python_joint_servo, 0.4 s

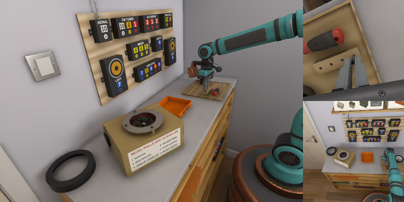R joints 18 -10 119 0 72 0, 512 -142 881, 0 0 -100, 31 95 0, 7. Camera 377 823 1301, 43 -78 -46, -90 -43 -10
arm.servo_j([0.306, -0.182, 2.068, 0.003, 1.256, 0.009])
arm.gripper.move(0.007)

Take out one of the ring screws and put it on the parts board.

arm.servo_j([0.302, -0.181, 2.067, 0.000, 1.255, 0.013])
arm.gripper.move(0.000)
